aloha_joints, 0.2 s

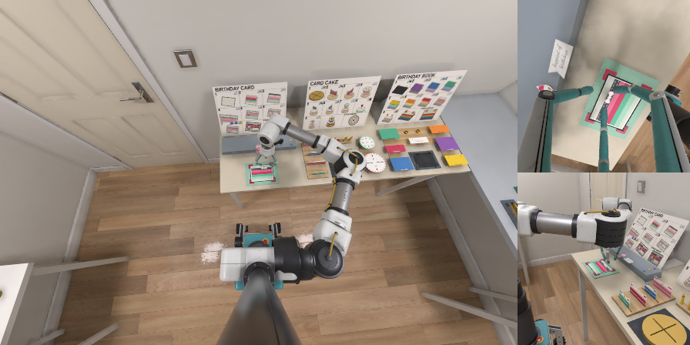R joints 89 32 -85 93 -96 92 64, 535 -52 55, 0 0 -100, -100 6 0, 47, tips 0 -30 199, 26 15 199, -26 15 200. Torso joints 286. Base. Camera 112 -7 984, 36 0 -93, -2 -100 0
[1.548, 0.554, -1.478, 1.627, -1.671, 1.608, 1.123, 0.27, 0.000, -0.030, 0.199, 0.026, 0.015, 0.199, -0.026, 0.015, 0.200, 0.286, 0.000, 0.000, 0.000]

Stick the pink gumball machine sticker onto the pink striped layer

[1.581, 0.509, -1.479, 1.540, -1.649, 1.623, 0.654, 0.28, 0.000, -0.031, 0.199, 0.026, 0.015, 0.199, -0.027, 0.016, 0.200, 0.286, 0.000, 0.000, 0.000]
